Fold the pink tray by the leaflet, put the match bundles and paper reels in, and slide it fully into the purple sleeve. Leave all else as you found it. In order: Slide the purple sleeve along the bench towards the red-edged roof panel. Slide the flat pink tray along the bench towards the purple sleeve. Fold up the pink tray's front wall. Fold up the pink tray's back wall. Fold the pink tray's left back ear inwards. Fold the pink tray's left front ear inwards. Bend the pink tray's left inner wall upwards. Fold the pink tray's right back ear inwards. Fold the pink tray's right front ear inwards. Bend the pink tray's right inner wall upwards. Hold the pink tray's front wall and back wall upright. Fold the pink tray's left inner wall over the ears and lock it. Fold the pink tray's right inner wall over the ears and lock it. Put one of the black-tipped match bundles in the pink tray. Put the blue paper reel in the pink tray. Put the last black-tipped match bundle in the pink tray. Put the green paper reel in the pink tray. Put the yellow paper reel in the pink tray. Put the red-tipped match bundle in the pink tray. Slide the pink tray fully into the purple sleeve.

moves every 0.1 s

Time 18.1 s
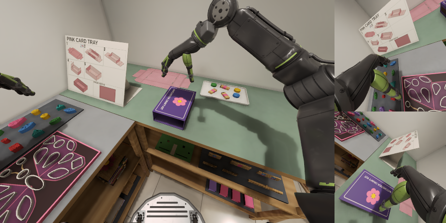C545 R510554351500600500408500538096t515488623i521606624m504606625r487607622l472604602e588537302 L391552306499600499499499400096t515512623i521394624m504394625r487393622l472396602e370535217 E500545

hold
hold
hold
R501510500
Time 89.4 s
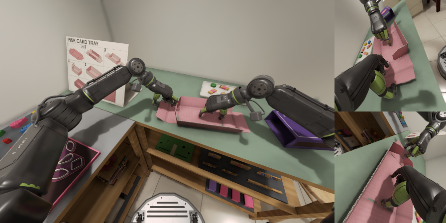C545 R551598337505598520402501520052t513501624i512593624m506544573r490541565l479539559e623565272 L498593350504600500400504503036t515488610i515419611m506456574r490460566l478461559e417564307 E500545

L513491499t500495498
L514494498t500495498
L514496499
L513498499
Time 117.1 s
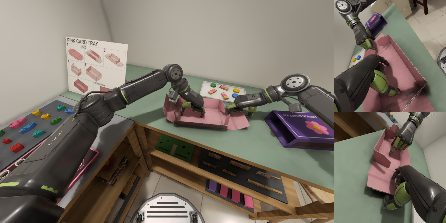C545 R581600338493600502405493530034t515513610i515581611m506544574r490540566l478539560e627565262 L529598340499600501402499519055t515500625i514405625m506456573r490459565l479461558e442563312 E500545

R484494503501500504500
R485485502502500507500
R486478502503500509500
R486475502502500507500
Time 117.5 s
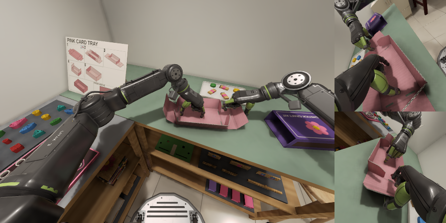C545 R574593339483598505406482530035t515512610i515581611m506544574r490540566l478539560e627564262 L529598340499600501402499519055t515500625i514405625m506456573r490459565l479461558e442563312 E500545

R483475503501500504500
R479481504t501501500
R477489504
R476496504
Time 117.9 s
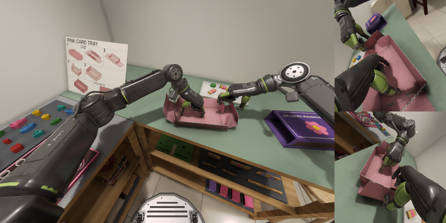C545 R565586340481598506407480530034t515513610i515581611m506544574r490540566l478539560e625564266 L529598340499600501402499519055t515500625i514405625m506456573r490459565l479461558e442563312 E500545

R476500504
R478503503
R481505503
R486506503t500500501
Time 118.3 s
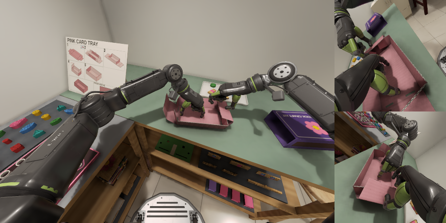C545 R557586341481598506407480530033t515514609i515581611m506544574r490540566l478539560e623565271 L529598340499600501402499519055t515500625i513405625m506456573r490459565l479461558e442563312 E500545

R490507502
hold
Rt500497502
hold
Rt500496503
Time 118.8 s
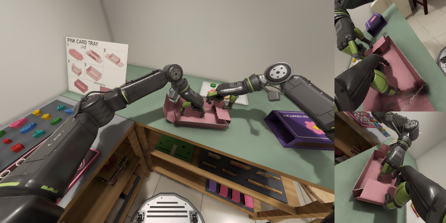C545 R555586342481598506407480530032t515515609i515581611m506544574r490540566l478539560e622566272 L529598340499600501402499519055t515500625i513405625m506456573r490459565l479461558e442563312 E500545

R500504502t500495503
R501494501e502495498
R504483501t500495502
R507476501499500499500t501497501
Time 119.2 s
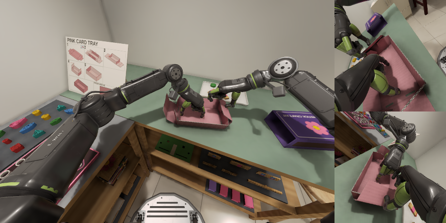C545 R556581341481598506406481530037t515510612i515581611m506544574r490540566l478539560e622563272 L529598340499600501402499519055t515500625i514405625m506456573r490459565l479461558e442563312 E500545

R510477500499500497500
R512480499498500494500t501500500
R511485499497501493500t500502499
R504492501497508495500t499503498
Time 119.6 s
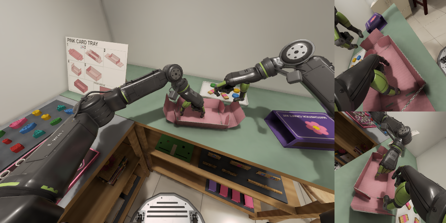C545 R561574341489599503406488531037t516510612i515581611m506544574r490540566l478539560e621559274 L529598340499600501402499519055t515500625i514405625m506456573r490459565l479461558e442563312 E500545

R496497503497515497500
R493500503497517498500t500501499
R492501503497518498500
R492501504497518498500
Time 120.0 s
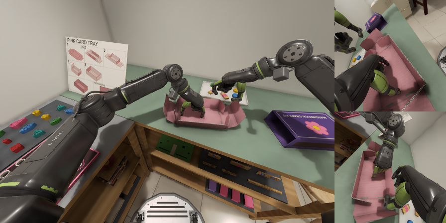C545 R559574342494600500417495556034t515513610i515581611m506544574r490540566l478539560e622558274 L529598340499600501402499519055t515500625i514405625m506456573r490459565l479461558e442563312 E500545

R492500504497518498500
R493502503497518498500
R493502503497518498500e500494501
R493502503497518499500
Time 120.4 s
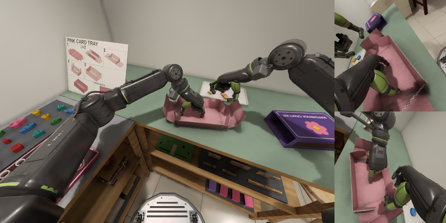C545 R556574342496600498433499574034t515513610i515581611m506544574r490540566l478539560e621555275 L529598340499600501402499519055t515500625i514405625m506456573r490459565l479461558e442563312 E500545

R493503503497518499500
R494504503497518498500
R494504503497518498500
R494504503497518498500
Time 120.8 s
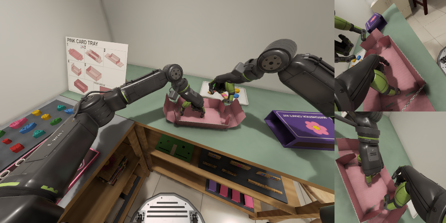C545 R554576343498600494459505591034t515513610i515581611m506544574r490540566l478539560e619554277 L529598340499600501402499519055t515500625i514405625m506456573r490459565l479461558e442563312 E500545

R494505503497518498500
R494506503497518498500
R495505503497518498500
R495505503497518498500
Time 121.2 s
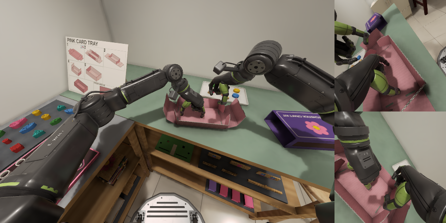C545 R552578344499599490486510599034t515513610i515581611m506544574r490540566l478539560e616553282 L529598340499600501402499519055t515500625i514405625m506456573r490459565l479461558e442563312 E500545

R495506502497518498500
R494506502497518499500
R495505503497517499500e488494512
R497503502498511499500
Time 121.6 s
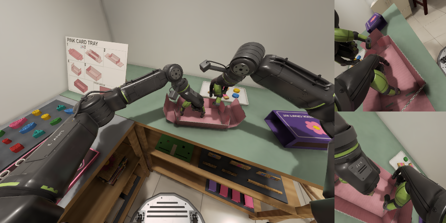C545 R550580345498599487510514599034t515513610i515581611m506544574r490540566l478539560e611552287 L529598340499600501402499519055t515500625i514405625m506456573r490459565l479461558e442563312 E500545

hold
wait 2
Rt500499501i500503501
Rt501490507i500513503m499504512r500500506l501500501
Rt501475509i502527502m498527534r498510529l501499514
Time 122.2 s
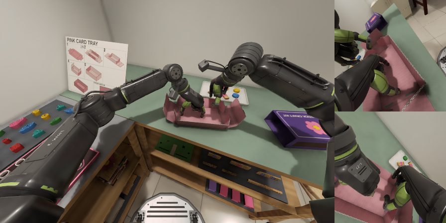C545 R550580345498599486513514598039t516510612i515585613m506544577r490540567l479539560e611551288 L529598340499600501402499519055t515500625i514405625m506456573r490459565l479461558e442563312 E500545

Rt500462502i504537498m498565538r496544547l497520540
Rt499462490i506533493m499578520r496579535l492562539
Rt497476488m500556501r498578510l489584509
Rt499489491i502510495m500525493r501549491l493565484
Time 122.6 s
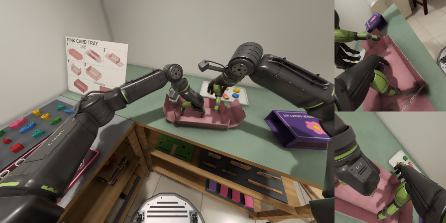C545 R550580345498599486513514598096t516473614i520623610m504613615r486597616l473577606e611551288 L529598340499600501402499519055t515500625i514405625m506456573r490459565l479461558e442563312 E500545

Ri501504498m500511495l498529480
Rt501498497m500506497r501507495l500508491
R500505501
R500516501
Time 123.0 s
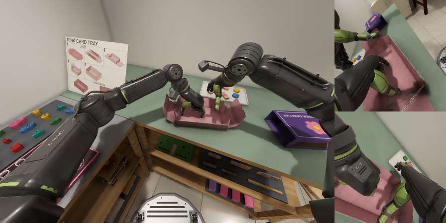C545 R550581345498599486513514598096t515464606i521629607m504630608r487630605l469624584e611551288 L529598340499600501402499519055t515500625i514405625m506456573r490459565l479461558e442563312 E500545

R499523501
R499525501
R499519497
R499509491
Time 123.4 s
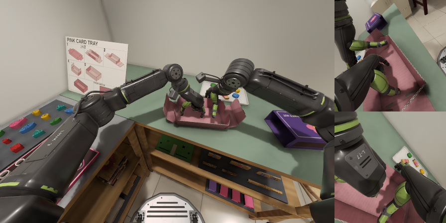C545 R550591344498599486513514598096t515464606i521629607m504630608r487631604l469625584e612556287 L529598340499600501402499519055t516500625i514405625m506456573r490459565l479461558e442563312 E500545

R498502487
R497500484501500499500
R497503486504500499500
R499508492509500499500
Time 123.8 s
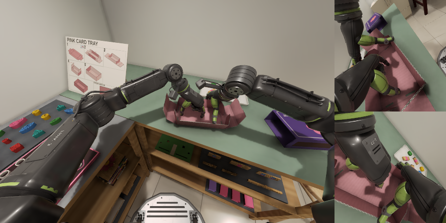C545 R549592339498599488513512598096t515464606i521630606m504630608r487631604l469625584e614557284 L529598340499600501402499519055t515500625i514405625m506456573r490459565l479461558e442563312 E500545

R499509499510500499500t500501502i500498502r500494506l502496505
R500506503506500499500t500505504i500496503m500499501
R501507507t500507506m500498501
R501508509i500497502r500497501
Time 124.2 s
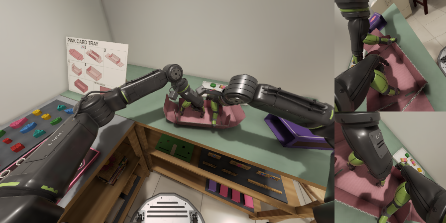C545 R549593339499600498513502599096t515462604i521628608m504629609r487626609l471621588e615558283 L529598340499600502402499518054t514500625i513405625m506456573r490459565l479461558e443563313 E500545

R501508509t500508507i500498502m500498501r500497501
R501508507503500499500t500509507i500498501
Rr501500500
Rt501509508i500498501l500499501
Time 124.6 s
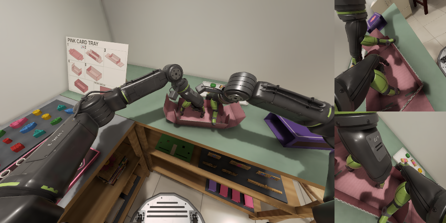C545 R549593340499600497513503599096t514463605i521625610m504628609r487624610l471621589e615558284 L529598340499600502402499518054t514500625i513405625m506456573r490459565l479461558e443563313 E500545

hold
hold
Rt500507506i500501500r499500500
Rt500506504i500502499m500501500
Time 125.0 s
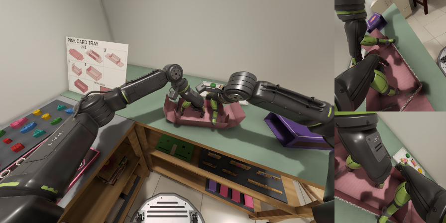C545 R549592340499600496513504599096t515463606i521625610m504628609r488624609l471620589e615558284 L529598340499600502402499519054t514500625i513405625m506456573r490459565l479461558e443563313 E500545

hold
hold
R501507503t501506505r500501500l500501500
R501504503t501504504i500501499r500503498l500502497
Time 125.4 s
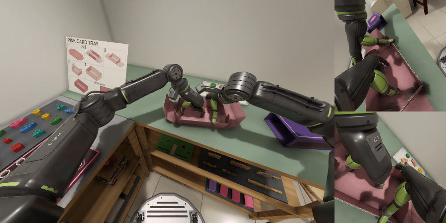C545 R549592340499600497513503599096t514463605i521627609m504628609r487625609l471620589e615558284 L530598340499600502402499519054t515500625i513405625m506456573r490459565l479461558e443563312 E500545

R501499503t501502502i500503498m500501499r500505496l499504495
R501494503t501501501m500502499r500505495
R501487503l499503496e500492500
R500483503501500500500l499503496e498488502
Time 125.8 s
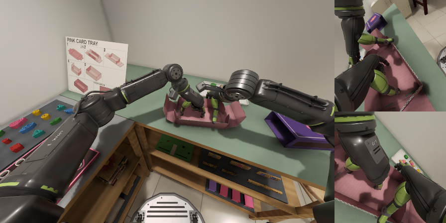C545 R549589340500600499513501599096t515464606i521629607m504630609r487630605l470622587e615556283 L529598340499600501402499519055t515500625i514405625m506456573r490459565l479461558e442563312 E500545

R501488508493500501500l499503496e494491507
R501497512487500502500
R500508509490500501500l499503496
R499517503
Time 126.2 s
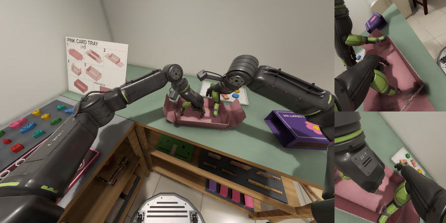C545 R550588343498599486513514598096t515464606i521629607m504630608r487631604l470622587e612554286 L529598340499600501402499519055t516500625i514405625m506456573r490459565l479461558e442563312 E500545

R499514495
R498506489
R497501485501500500500
R497501484503500500500
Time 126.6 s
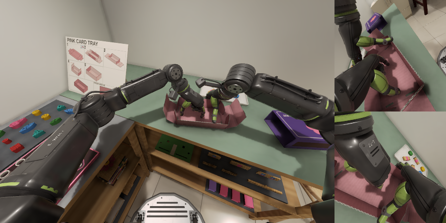C545 R549592339498599486513514598096t515464606i521630607m504630608r487631604l470623586e613556285 L529598340499600501402499519055t516500625i514405625m506456573r490459565l479461558e442563312 E500545

R498505489507500499500
R499509495510500499500m500499500r500496504l500499501
R499508499508500499500t500503503i500495503m500497501r500499501l501497503
R500505502504500499500t500505504
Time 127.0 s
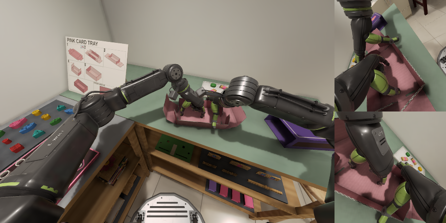C545 R549594336499600498513502599096t515463605i521632605m504631608r487631605l471620589e616558282 L529598340499600501402499519055t516500625i514405625m506456573r490459565l479461558e442563312 E500545

R500505505t500506505i499494504r500498501
R500506506t500505504r500499501 L497516500
R500506505i500497502
Ri500499501 L497517500
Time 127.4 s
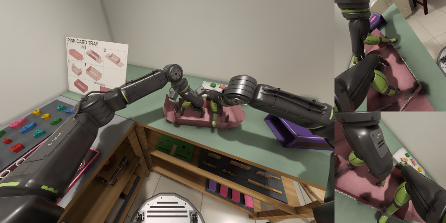C545 R549593338499600498513502599096t515463606i521628608m504629609r487630605l472617592e615558283 L529598340499600501402499519055t515500625i513405625m506456573r490459565l479461558e442563312 E500545

Rr500499501
hold
Rt500505504
Rr500499501
hold
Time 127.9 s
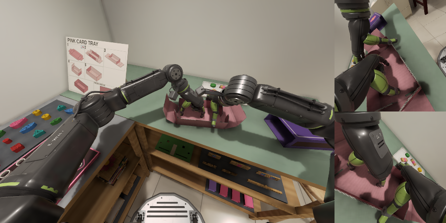C545 R549593338499600498513502599096t515464607i521628608m504629609r487629606l472617592e615558283 L529598340499600502402499519054t515500625i513405625m506456573r490459565l479461558e442563312 E500545

L497513500
Rr500499501 L497510500l500500501
Ri501500500 L498506500t500501500i502501501m500500501
Rr500499501 L498501500t500502500i502501501r500500501
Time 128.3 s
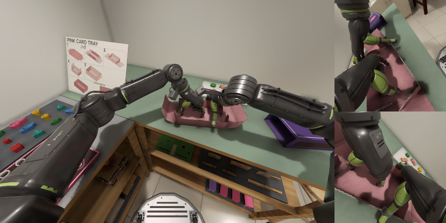C545 R549593338499600498513502599096t515464607i521628608m504629609r487628607l472617592e615558283 L529598340499600501402498519054t515499625i513404625m506456573r490459565l479461559e442563312 E500545

Rr500499501 L499494500t500503500i502500501m500500501
Ri500498501 L499484500t500505500i501499501
Rr500498501 L498471500499497500500i500498500
L496462500499494500500t500504500i500497500
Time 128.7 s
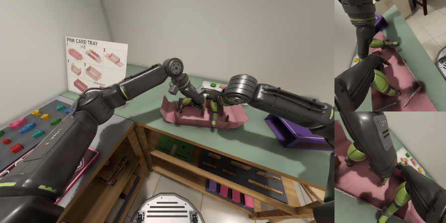C545 R549593338499600498513503599096t515464607i522628608m504629609r487627608l472617592e615558282 L528591339498600500401498517060t515504625i515402626m506456574r490459566l479461559e442559312 E500545

L492457500500492500500
L489456499500491500500t500503499i500497499e488472499
L483463499499491500500e484478498
L480472499499493500500e484485498
